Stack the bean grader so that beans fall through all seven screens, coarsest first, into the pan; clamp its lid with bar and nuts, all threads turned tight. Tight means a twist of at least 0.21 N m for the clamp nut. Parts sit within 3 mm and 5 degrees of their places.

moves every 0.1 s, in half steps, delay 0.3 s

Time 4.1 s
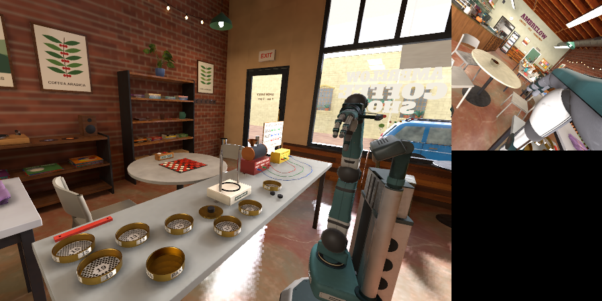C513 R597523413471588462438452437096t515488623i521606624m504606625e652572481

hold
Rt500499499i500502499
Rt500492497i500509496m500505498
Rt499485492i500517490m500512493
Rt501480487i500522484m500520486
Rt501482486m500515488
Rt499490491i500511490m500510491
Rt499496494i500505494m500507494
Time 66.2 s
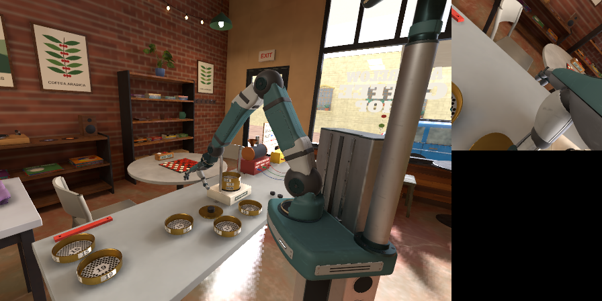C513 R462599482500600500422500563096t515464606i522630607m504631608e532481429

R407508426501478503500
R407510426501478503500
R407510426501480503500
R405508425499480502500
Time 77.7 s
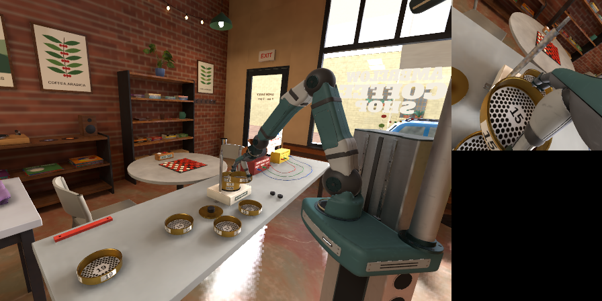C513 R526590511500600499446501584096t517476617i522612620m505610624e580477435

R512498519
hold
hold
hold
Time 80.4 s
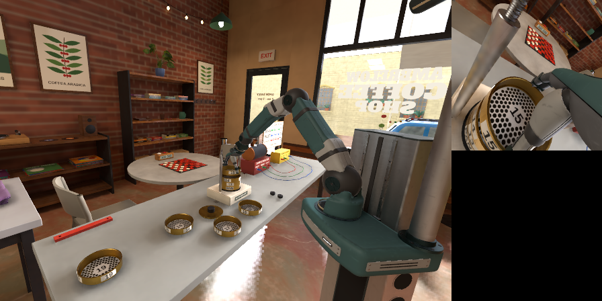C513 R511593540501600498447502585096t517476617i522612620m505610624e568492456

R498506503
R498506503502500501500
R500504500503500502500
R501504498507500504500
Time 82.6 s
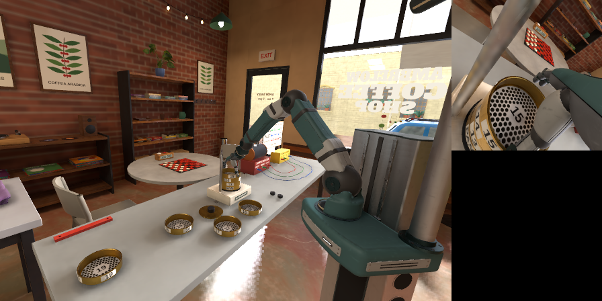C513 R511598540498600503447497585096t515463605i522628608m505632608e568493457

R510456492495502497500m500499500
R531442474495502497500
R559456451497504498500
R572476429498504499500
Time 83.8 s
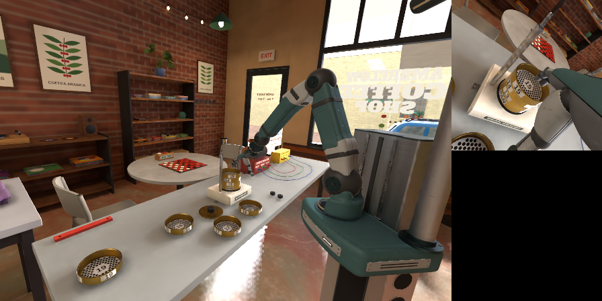C513 R524588506499600501443499582096t515463606i521630607m504630608e582475430

R405526425499472502500
R400528434499474502500
R396530436499476502500
R396530436499476502500
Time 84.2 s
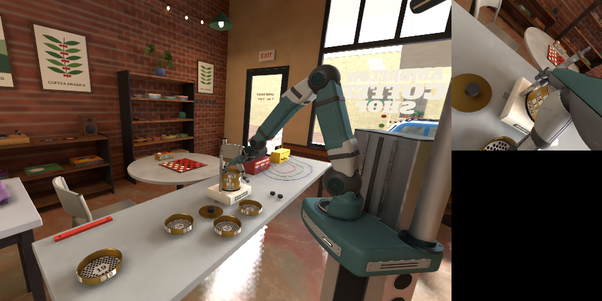C513 R513590490499600501430499572096t515463606i521630607m504630608e579475427

R397530435501476503500
R397528435501476503500
R397530435501478503500
R398530437501480503500
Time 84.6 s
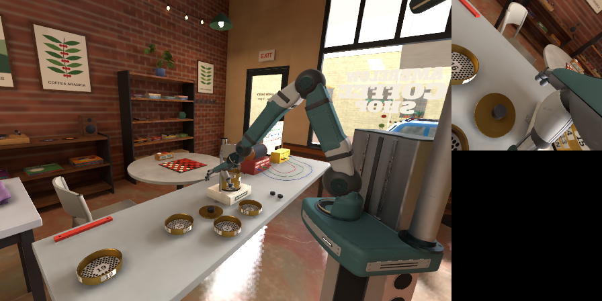C513 R491596477499600500418499557096t515463606i521630607m504630608e565480429

R398530437501480503500
R400532437501482503500
R402540438501482503500
R421548449501486503500
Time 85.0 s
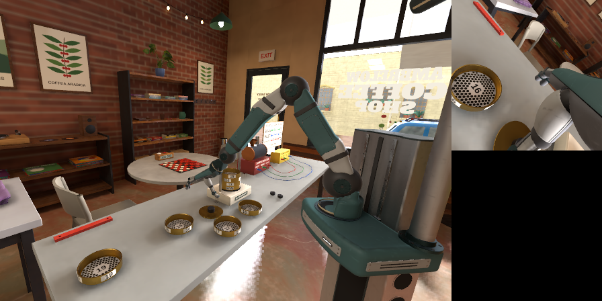C513 R473602466498600501411498545096t515463606i521630607m504630608e556485429

R449556468499492502500
R476548481
R491526492
hold
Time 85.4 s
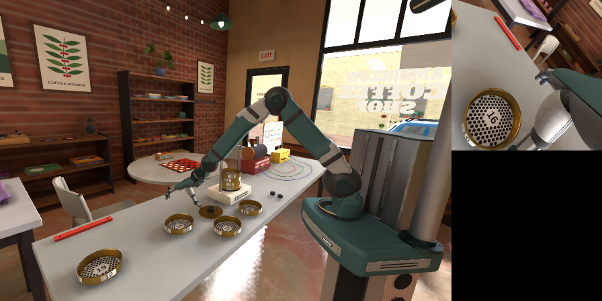C513 R454611454497600501406497533096t515463606i521630607m504630608e540497428

R499500497
hold
hold
hold
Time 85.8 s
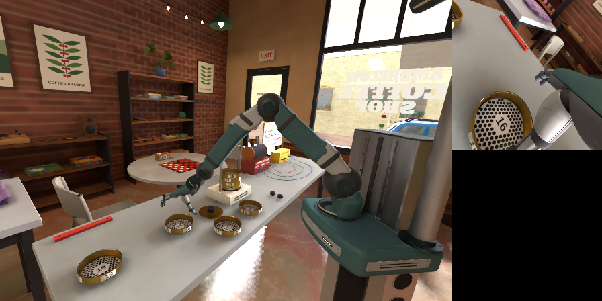C513 R452616453497600500406497533096t515463606i521630607m504630608e538499428

hold
R503530499
R505560499
R504572498
R500562500
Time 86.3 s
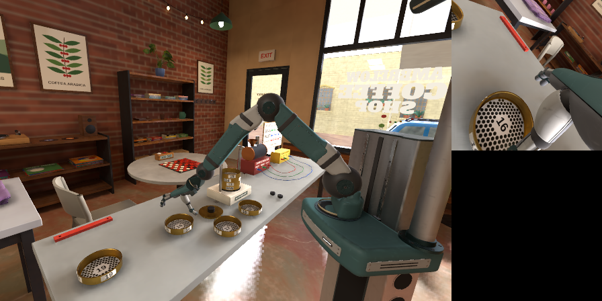C513 R452616453496600500406497533096t515463606i521630607m504630608e538499428

R500536500
R502514501
hold
hold
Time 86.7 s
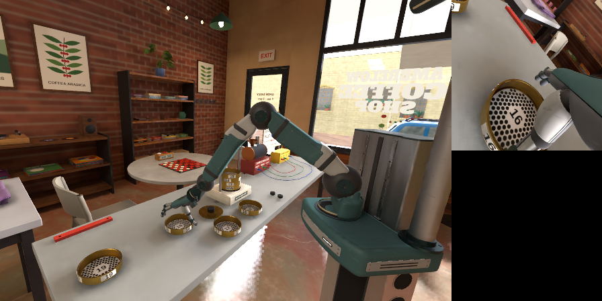C513 R452629452497600500406497533096t515463606i521630607m504630608e533506430

hold
Rt500504505i500495505m500495505
Rt500505505i500495504
Ri500495504
Rt500504503i500494504m500495504
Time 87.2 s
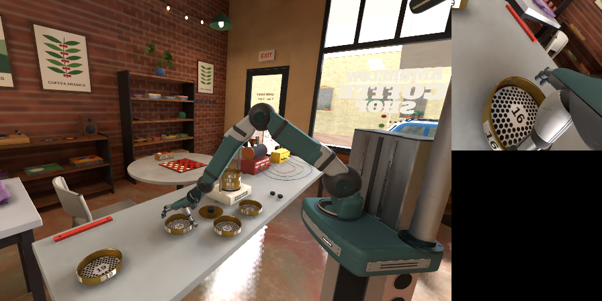C513 R452630453497600500406497533096t515463606i521629607m504630608e532507430

Rm500495504
Rt500499499i500496503m500495504
Rt500497497i500497503m500495504
Ri500497503m500495504
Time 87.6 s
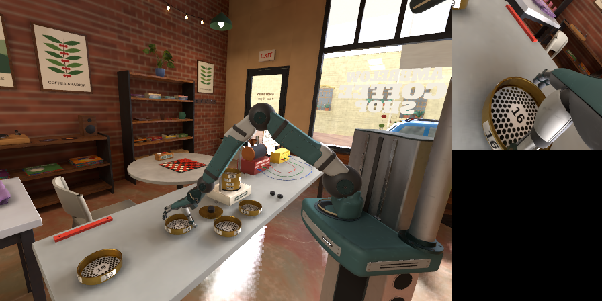C513 R452630453497600500406497533096t515468611i521622613m504624614e532507430

Ri500496503m500495503
Ri500495503m500494503
Ri500495504m500494504
Ri500499501m500495503
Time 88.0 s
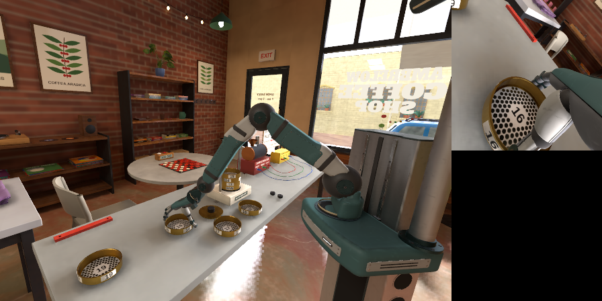C513 R452630453497600500406497533096t515466609i521619616m504618619e532507430

Ri500501499m500495503
Rm500494503
Rt500508505i500490504m500496500
Rt501517510i500482507m500492500
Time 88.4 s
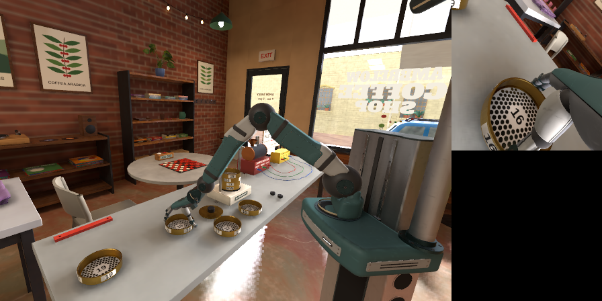C513 R452630453497600500406497533096t515466608i521615619m504612623e532507430

Rt501525513i500476507m500489500
Rt500521510i500481505
Rt500522509i499477506m500485503
Rt499519507i499475507m501483503
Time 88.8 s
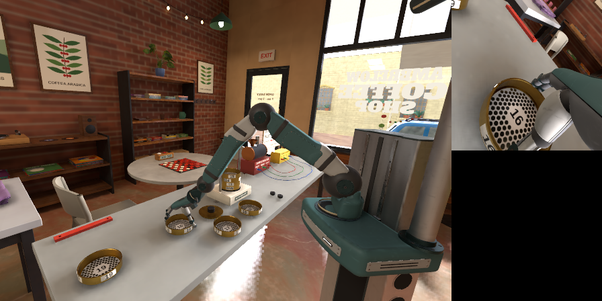C513 R452630453497600500406497533096t516470613i521610621m504609623e532507430

Rt498517506i499474507
R500498500
R500472500
R499436502500500500500t497516505i499473506
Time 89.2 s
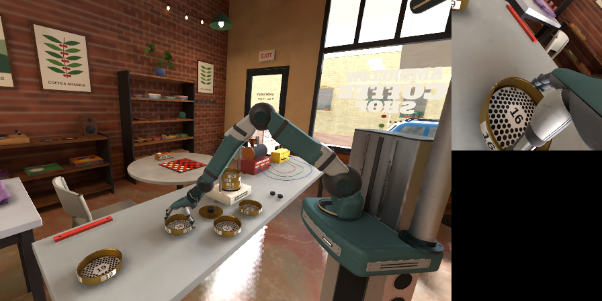C513 R452629452497600500406497533096t516476617i521612621m504610624e532507430

R500404504501500498500
R504390505499500497500t496515505m501482502
R519390511499502497500
R538398522499506497500t496514505
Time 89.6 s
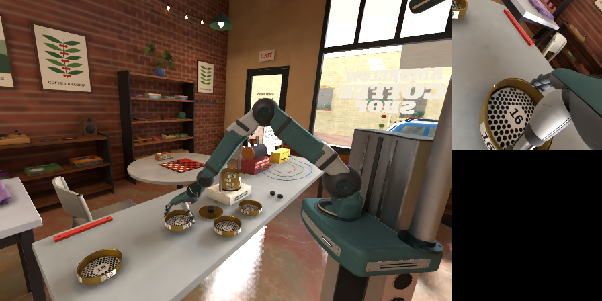C513 R452618452497600500405497533096t517475617i522612621m504610624e537500428

R562424537499510497500
R583450549499514497500t496513504i498473506
R596470554499518497500
R601478557499520497500
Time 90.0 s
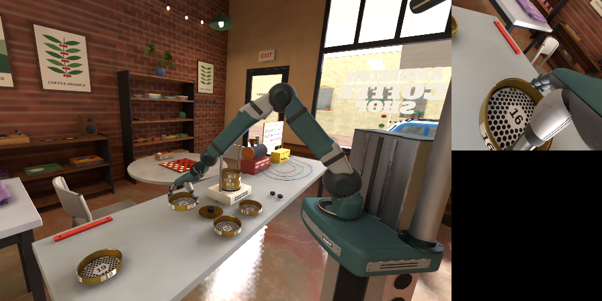C513 R458600455499600500406499535096t516475617i522611621m504609624e547490426

R603484558498520499500t495512504m501482502
R602486560500522500500
R603486561501522498500
R603484561501522498500
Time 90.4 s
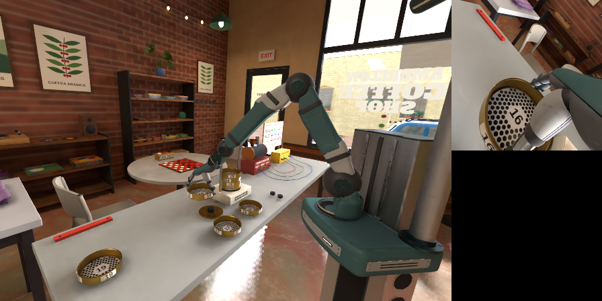C513 R480593467499600499412500548096t516475617i522611621m504609624e563480427

R602484563499524497500
R599484568499526497500
R593484578501528498500t496511504i498472506m502481503
R585486588501528498500
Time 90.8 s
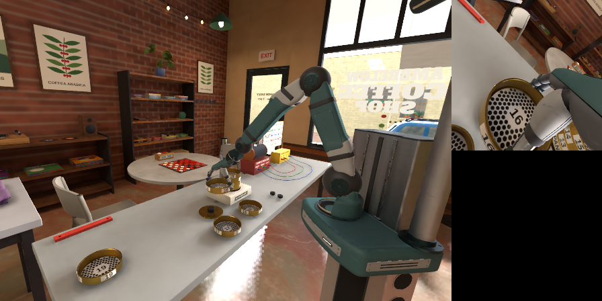C513 R497590477499600500420499560096t515475617i522611621m504609624e572477426

R572486598501528498500
R563486607501526498500
R556486610501524498500t502524508i499477503m499484499
R548488612501522498500t503531506i500487500m498491498
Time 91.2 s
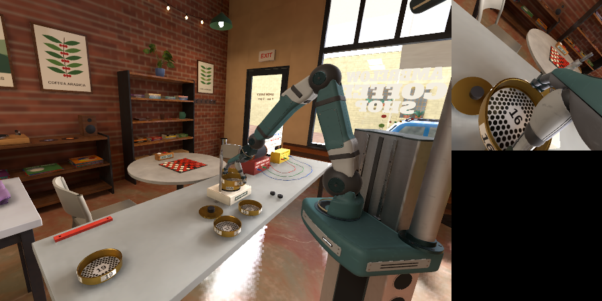C513 R515587492499600499433500574096t515474616i522609622m505608625e580474426

R527490611501518498500t503498500i501508498m498498498
R511496576t501491499i501509498m499495500
R503500534t500494499i501498498m500495500
Rt500501500i500499499m500495500
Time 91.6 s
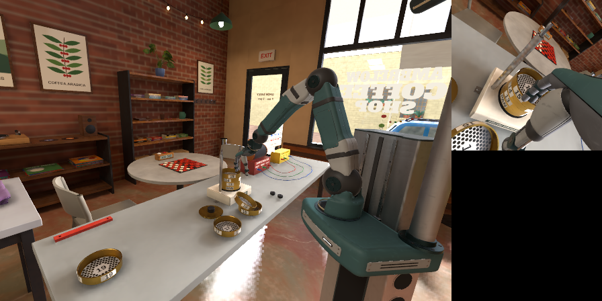C513 R524584514500600499446501584063t515503626i520577627m504585625e581476433

Rt500502501i500496500m500495500
Rt500504500i500495500m500495500
Ri500495500m500495500
Rt500504500i500495500m500495500
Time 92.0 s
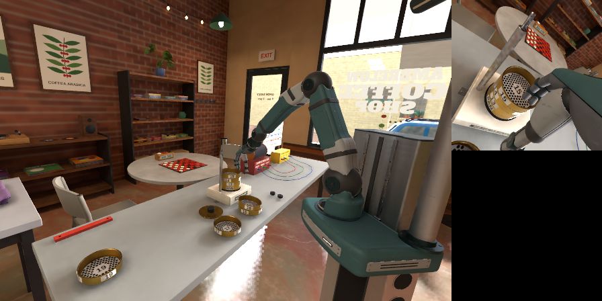C513 R525584520500600499448501585072t515494624i521582625m504580625e580478438

Rt500502499i500495500m500495500
Rt500503500i500495500m500495500
Rt500504500i500495500m500495500
Rt500498500i500522500m500523500
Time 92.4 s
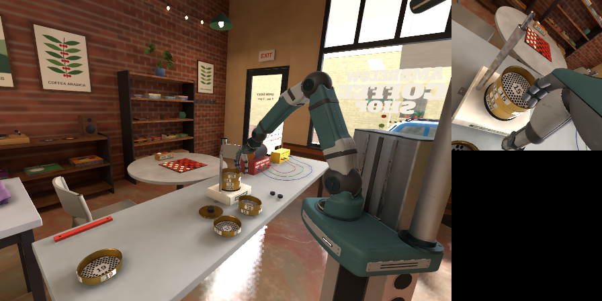C513 R525584521500600499448501585062t515498625i521577625m504575625e580478438

R500498500t500486498i500535498m500536499
Rt500477493i500539492m500543493
Rt500473489i500535483m500540482
Rt501475484i500523485
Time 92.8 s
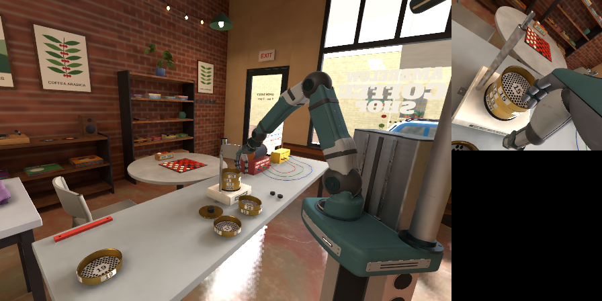C513 R525584521500600499448501585078t515497624i521592627m504590626e580478438

Rt499484487i500515489
Rt499492493i500508494
Rt500498497
R504502489i500502498
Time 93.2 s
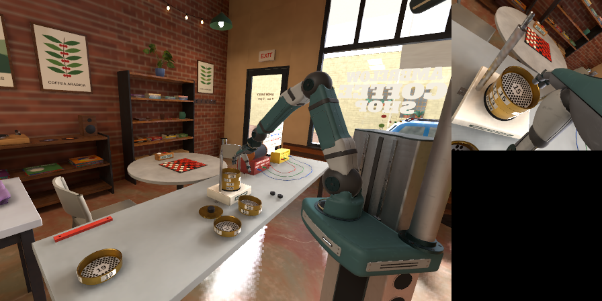C513 R525584521500600499448500585096t516466610i521626610m504629609e580478438

R515504467502498501500
R524514444505498503500t500499499
R532530430507498504500
R532544426505498503500
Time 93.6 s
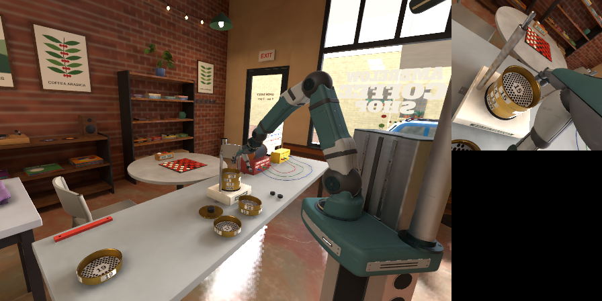C513 R526584518500600500448500585096t516464607i521630607m504630608e581477436

R531554428505496503500
R529562436
R524570447503498502500
R517572464
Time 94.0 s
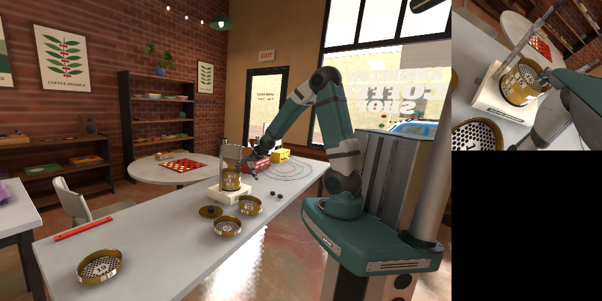C513 R531591505497600504446495584096t515464606i521630607m504630608e584475431

R507566481
R501548494
R500524500500500500500
hold
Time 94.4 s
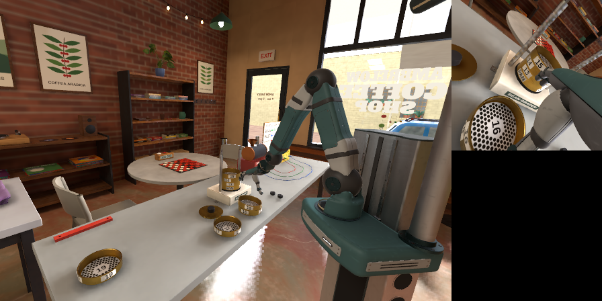C513 R536606496496600506445492583096t515463606i521630607m504630608e579478437

hold
hold
hold
hold
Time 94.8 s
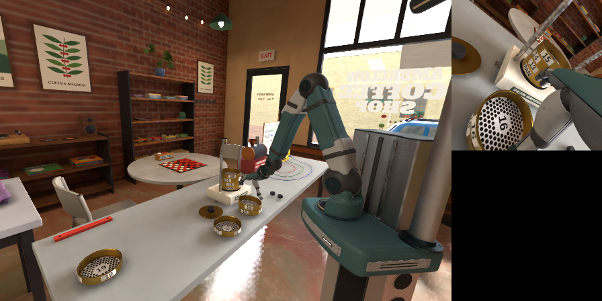C513 R536609496496600506445492583096t515463606i521630607m504630608e578479439

hold
R500510500498506503500
R501522503496510507500
R501542503492514509500
R501554503492514509500
R502554501496510507500
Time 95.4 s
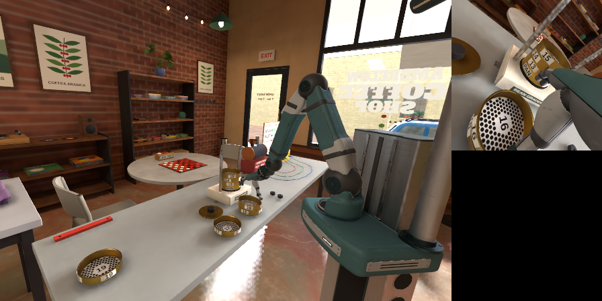C513 R536611496494600506447492585096t515463606i521630607m504630608e577480440

R503544499
R503524499
R500508500
hold
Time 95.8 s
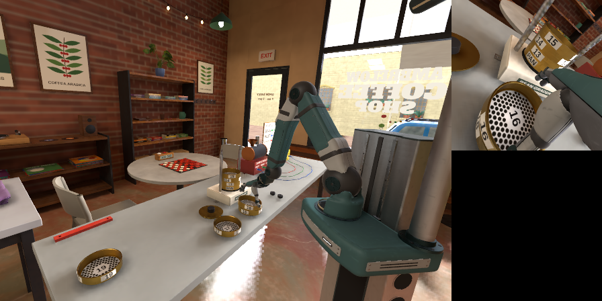C513 R536622496489599502455493589096t515463606i521630607m504630608e571487450

R500500500
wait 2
Rt500505505i500495505m500495505
hold
Ri500495504m500495504
Rt500503503i500494505m500494504
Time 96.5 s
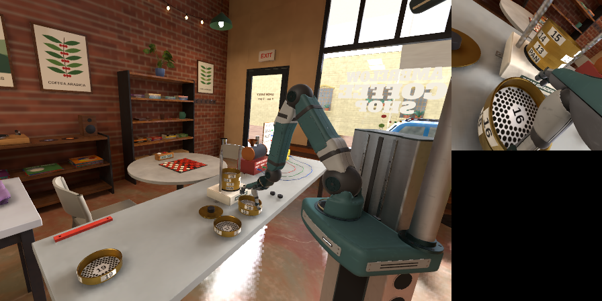C513 R536623496489599503455493589096t515464606i521630607m504630608e570488451

Rt500503502i500494504m500494504
Rt500504502i500495504m500495504
Rt500498497i500494504m500495503
Rt500497497m500495503
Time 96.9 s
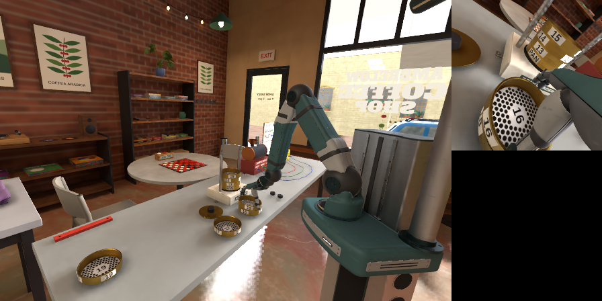C513 R536623496489599503455493589096t515468611i521624612m504624614e570488451

Ri500495504m500495504
Ri500495503m500496503
Ri500499501m500496503
Ri500500499m500495503
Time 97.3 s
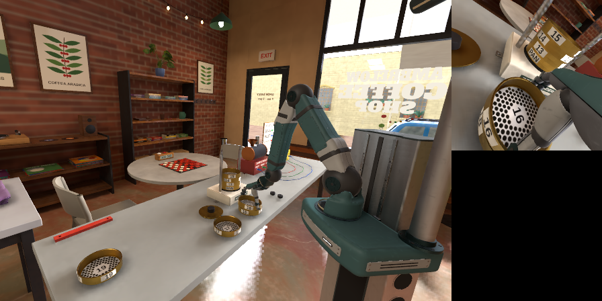C513 R536623496489599503455493589096t515468610i521617618m504617619e570488451

Rm500495503
Rt500504502i500495502m500498500
Rt500512507i500487505m500495500
Rt500521512i500481507m500490501
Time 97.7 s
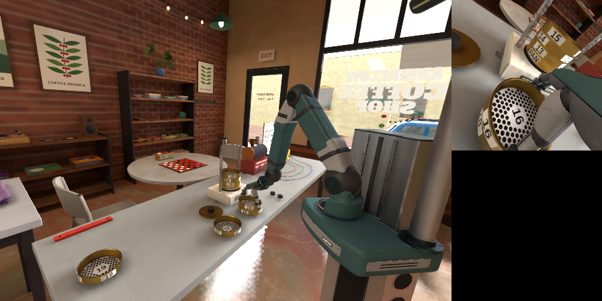C513 R536623496489599503455493589096t515467609i521615619m504613622e570488451

Rt500523511i499480506m500488502
Rt499521509i499477507m500485503
Rt499522508i499475507m501483503
Rt499520507
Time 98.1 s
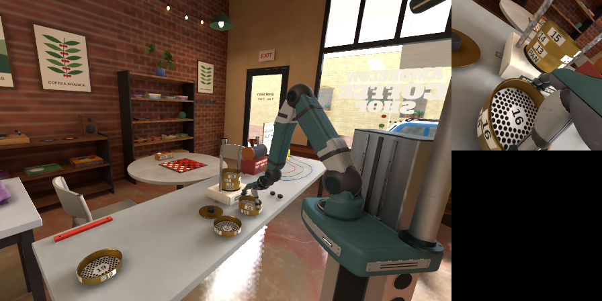C513 R536623496489599503455493589096t516473614i521612620m504611622e570488451

Rt499520506
R500486500499498497500
R500458500499496495500
R499424502500494493500t497518505i499474506m501483502
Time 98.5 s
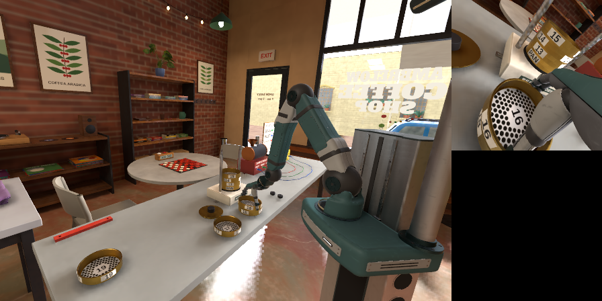C513 R536622496489599503455493589096t516475617i521612621m504611623e571488451

R500400500499492490500
R498392508499490490500
R492394521499492490500t496516505i498473506m501482502
R486406543498496492500
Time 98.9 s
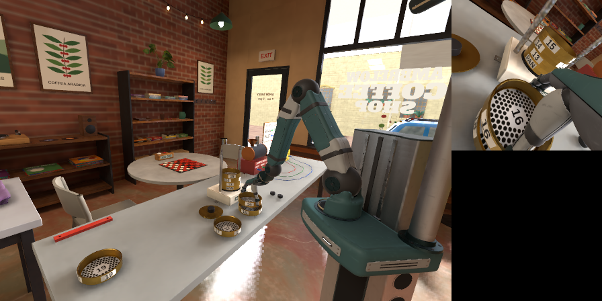C513 R536612496493600502452495587096t517477617i522612621m504611623e578479439

R482422566499500495500
R475442585499502497500t496515505m501481503
R469460596499504497500
R461474598
